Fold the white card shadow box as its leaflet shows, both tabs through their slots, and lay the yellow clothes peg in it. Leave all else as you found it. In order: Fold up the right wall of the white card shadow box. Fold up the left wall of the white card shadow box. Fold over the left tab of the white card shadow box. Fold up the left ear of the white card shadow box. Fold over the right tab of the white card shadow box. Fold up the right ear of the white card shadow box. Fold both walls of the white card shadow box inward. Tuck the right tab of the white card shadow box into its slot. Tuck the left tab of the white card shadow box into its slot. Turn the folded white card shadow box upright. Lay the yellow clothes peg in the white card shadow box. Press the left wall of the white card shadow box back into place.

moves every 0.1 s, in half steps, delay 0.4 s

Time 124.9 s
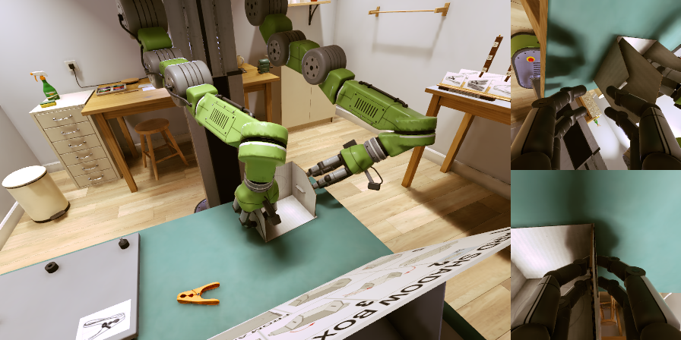C534 R491606354486595528410500456000t518493646i518506646m482507646r482494646e455534400 L536598380422561515446447435029t518523647i518478646m482478647r482522646e545535433

R500486500466500482500 L510450503480496484500
R500488498466500482500 L508460503483496488500
R500490500466500484500 L502476502489498493500
R498490500466500484500
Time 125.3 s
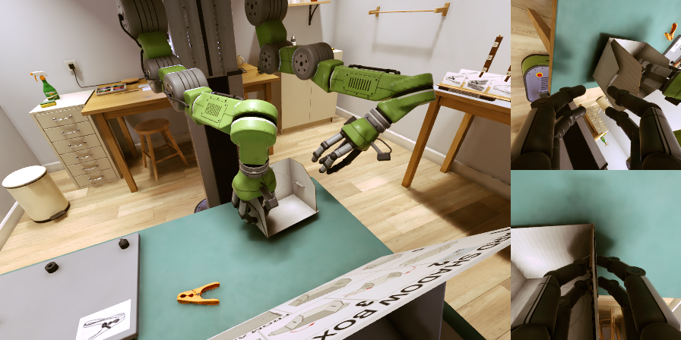C534 R491602354494599512411500455000t518493646i518506646m482507646r482494646e450541409 L540587381432573500440445442030t518523647i518477646m482477647r482523646e539534445

R498492500466500482500 L498498500
R498494500466500482500 Le502488498
R498496502464500484500
R498498504464500482500
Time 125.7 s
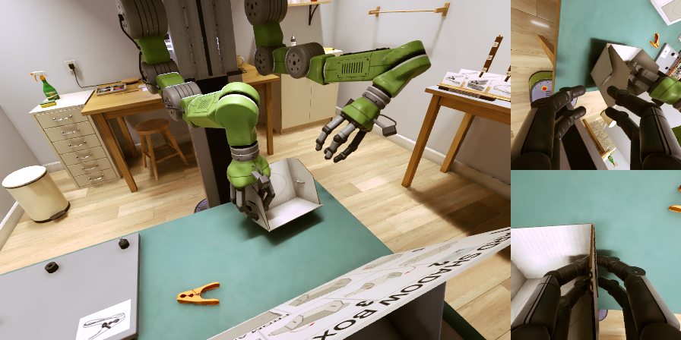C534 R492600353507599487411500455000t518493646i518506646m482507646r482494646e442552422 L542579381439579489436444447030t518523647i518477646m482477647r482523646e536535452

R498500504464500482500
R498502502464500482500
R498504502464500482500
R498506500464500482500
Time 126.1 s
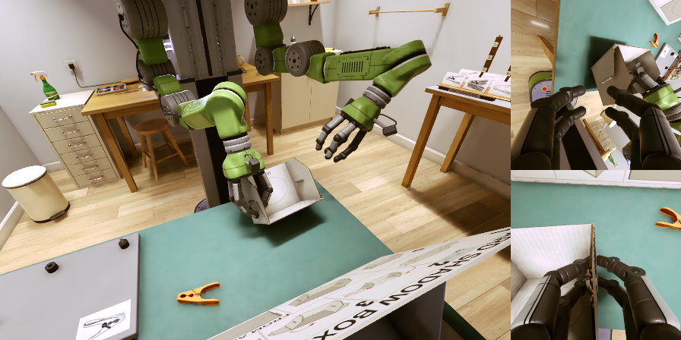C534 R492598352519591463411500455000t518493646i518506646m482507646r482494646e434561434 L542578381439579489437444447030t518523647i518477646m482477647r482523646e536533452

R498508500464500482500
R498510500464500482500
R498514502466500482500
R496518504466500482500
